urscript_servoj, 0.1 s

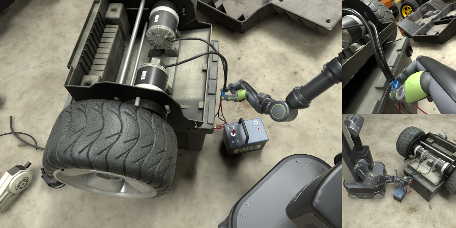R joints 133 49 12 134 -12 56 37, 500 -113 298, 63 68 -38, 68 -72 -14, 8, tips 15 32 114, 21 62 112, 7 51 61, -12 48 55, -26 45 51. Torso joints 135. Camera 172 295 1119, 42 -23 -88, -63 -77 -10
servoj([2.3140, 0.8530, 0.2157, 2.3408, -0.2168, 0.9732, 0.6429])
rq_move(230)
set_thumb([0.015, 0.032, 0.114])
set_index([0.021, 0.062, 0.112])
set_middle([0.007, 0.051, 0.061])
set_ring([-0.012, 0.048, 0.055])
set_little([-0.026, 0.045, 0.051])
set_torso([0.135])

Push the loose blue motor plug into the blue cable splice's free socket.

servoj([2.3511, 0.8697, 0.1917, 2.3128, -0.2490, 0.9190, 0.6468])
rq_move(255)
set_thumb([0.021, 0.059, 0.104])
set_index([0.022, 0.046, 0.107])
set_ring([-0.012, 0.047, 0.055])
